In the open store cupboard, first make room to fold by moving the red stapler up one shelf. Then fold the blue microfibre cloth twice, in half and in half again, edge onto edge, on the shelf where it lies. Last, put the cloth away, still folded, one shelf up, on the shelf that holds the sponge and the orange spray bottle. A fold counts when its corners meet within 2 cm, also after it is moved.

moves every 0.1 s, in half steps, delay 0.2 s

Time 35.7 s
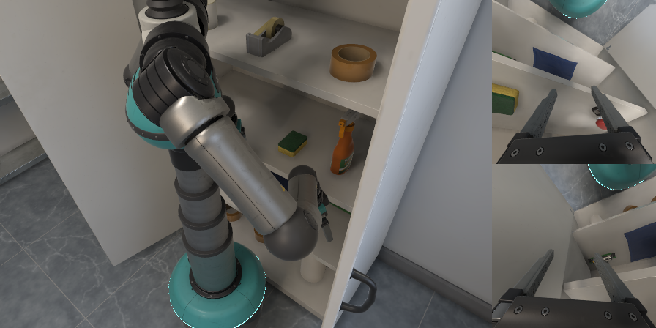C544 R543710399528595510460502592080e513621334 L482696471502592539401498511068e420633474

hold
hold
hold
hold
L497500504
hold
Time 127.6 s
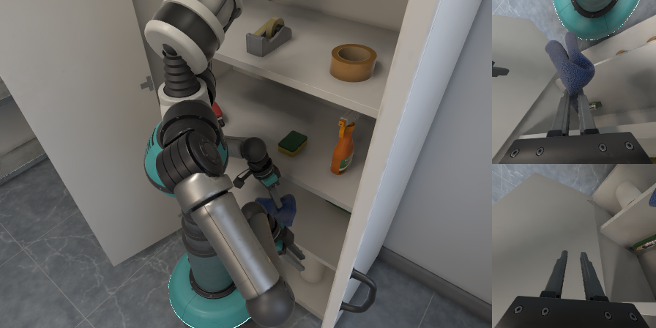C544 R529726381555583489516502599025e505657323 L515718430528596498453516587011e451681475

R500462500e500462500 L500462500e502462500
R500460500e498462500 L502462500e502462500
R502460500e498462500 L500462500e502462500
R500466500e500462500 L500464500e502462500
R500466500e500462500 L500464500e500462500
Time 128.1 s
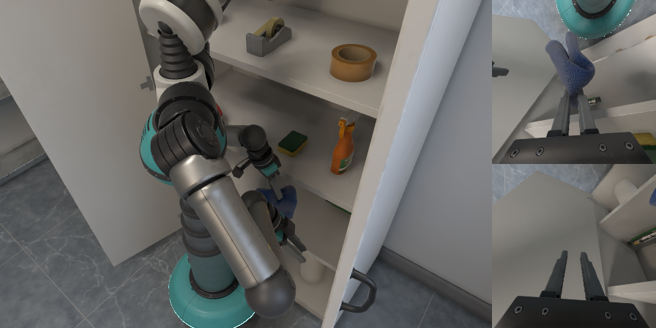C544 R529715381555583489516502599025e505646323 L515707430528596498453516587011e451671475

R500464500e500462500 L500464500e500462500
R500464500e500462500 L500464500e502462500
R500460500e500462500 L500460500e502462500
R500460500e500462500 L500460500e502462500
R500464500e500462500 L500464500e502462500
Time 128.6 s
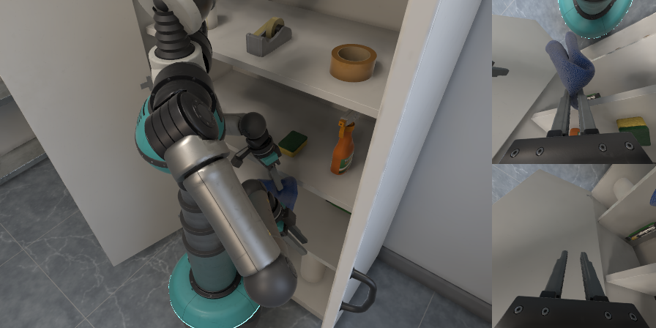C544 R529705381555583490516502599025e505636323 L515697430528596498453516587011e451661475

R500464500e500462500 L500464500e502462500
R500464502e500462500 L500464500e502462500
R500464500e498462500 L500462500e502462500
R500464500e498462500 L498464500e502462500
R500464500e500462500 L498464500e500462500
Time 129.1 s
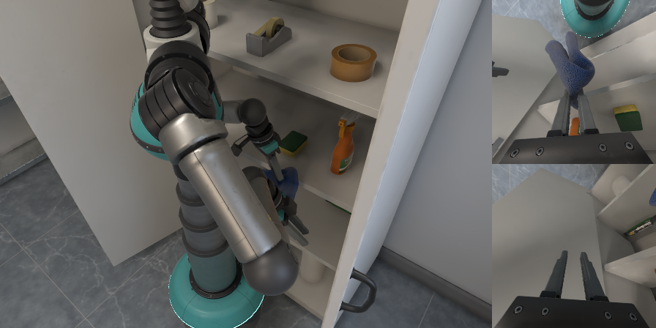C544 R529694381555583490516502599025e505626323 L515685430528596498453516587011e451650475

R500462500e500462500 L500462500e502462500
R500462500e500462500 L500462500e502462500
R500462500e500462500 L500462500e502462500
R500464500e500462500 L500464500e502462500
R500464500e500462500 L500464500e502462500
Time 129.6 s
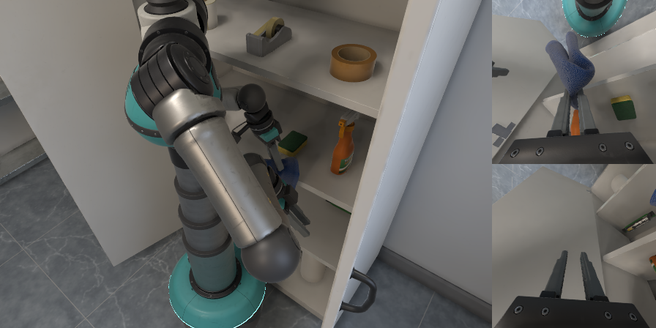C544 R529684381555583489516502599025e505615323 L515676430528596498453516587011e451640475

R500464500e498462500 L500464500e502462500
R500468500e498464502 L500468500e500460500
R500474500e499464504 L500474500e498460502
R500482500e500474502 L500480500e500470502
R500488500e500486500 L500488500e502484500
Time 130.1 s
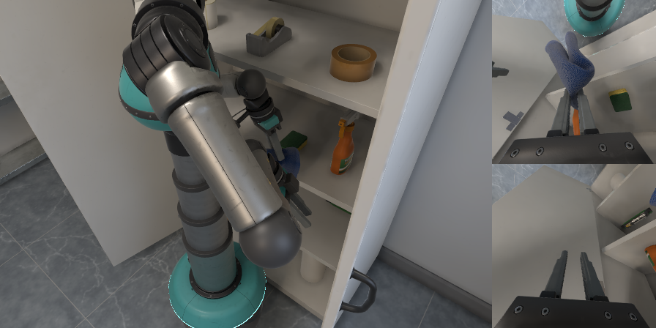C544 R529675381555583489516502599025e505605324 L515667430528596498453516587011e450629475

R500494500e500494500 L500494500e502496500
Re500498500 Le502498500
hold
R500498500
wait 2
L490502525500496498500
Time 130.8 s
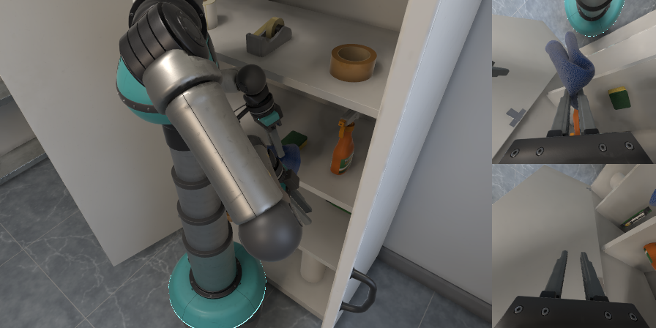C544 R529674381555583490516502599025e505603324 L515665430528596497453516587011e450627475

L479508558503486494500
L472512577503482492500
L472512581503482490500
L472512581503480490500e444454560
L472512581503480492500e449450557
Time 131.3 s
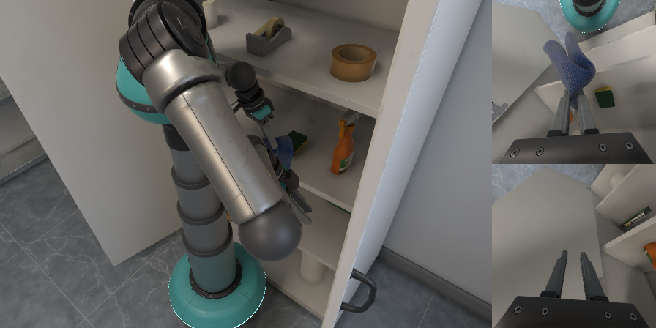C544 R529674381555583489516502599025e505603324 L510668445533594503444517581011e439621486

L473514583505480493500e452448547
L475514583505478491500e455446542
L479514584510480489500e463452533
L487514585514482488500e468460522
L497514587519484485500e474472508
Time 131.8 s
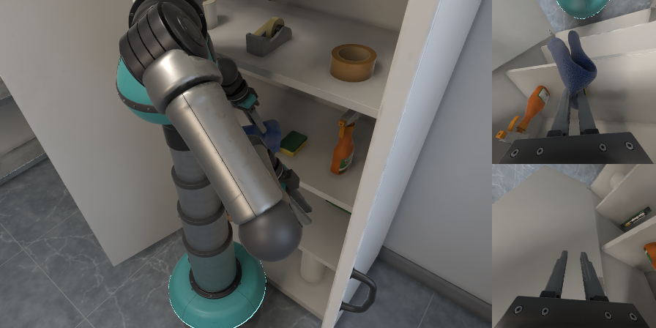C544 R529674381555583489516502599025e505603324 L503672468540590515432518571011e426606499

L503516589525484484500e480484499
L505516590525486484500
L505516586524486485500
L502522579520488487500
L496526568514490490500
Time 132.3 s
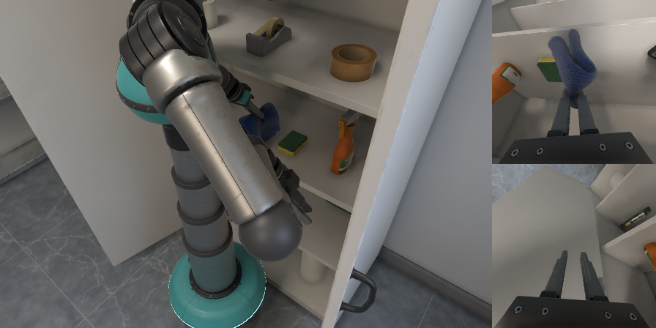C544 R529674381555583489516502599025e505603324 L504676493549578539426515565011e420601500

L490530555507492495500e500500500
L489534543e505500505
L486536536e505500505
L483538532498498502500
L482540528495498503500
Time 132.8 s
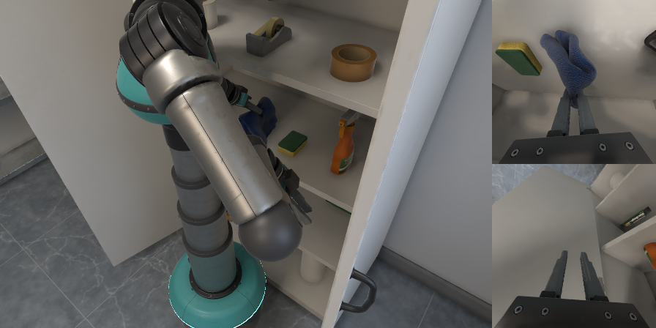C544 R529674381555583489516502599025e505603324 L501684507551572546423515562011e420601500

L482538524495498503500
L483538520495500503500
L481538517493500503500
L481536515493500505500
L482536513495500505500
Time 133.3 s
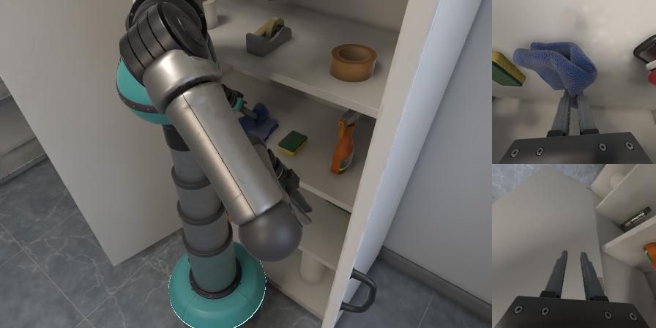C544 R529674381555583489516502599025e505603324 L497695514550576542423516562011e421602500

L486526510
hold
hold
hold
hold
L500500500500500502529
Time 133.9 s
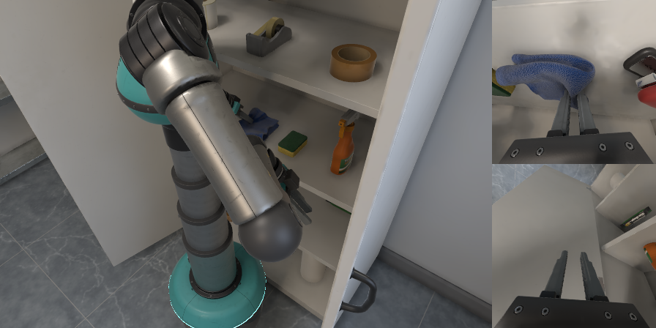C544 R529674381555583489516502599025e505603324 L494700516548578541423515562011e421603499

hold
L502500500500498500500
hold
L500500500500500500526
L496486499
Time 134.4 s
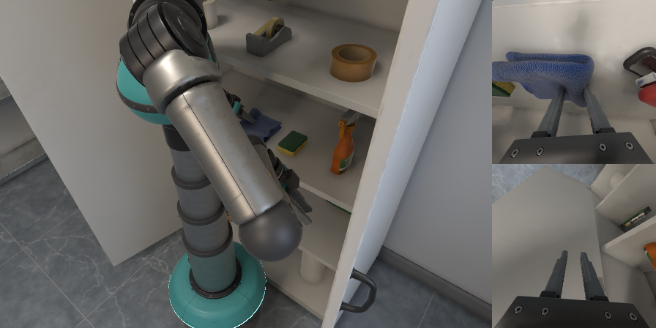C544 R529674381555583489516502599025e505603324 L494700516547578541423515562040e422603500

L490464497504500499500e486474512
L490454488506498499500
L493454479504498503500
L505460464503500505500
L516470448503502507500
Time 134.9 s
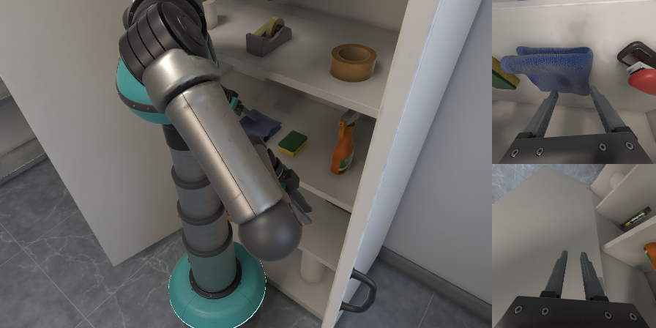C544 R529674381555583489516502599025e505603324 L492690512546577543422512562063e419597502

L524474435503502509500
L527476431500502510500e518530487
L527476431500502510500e521536483
L527476431500502510500e520542473
L525476431500502510500e521544465
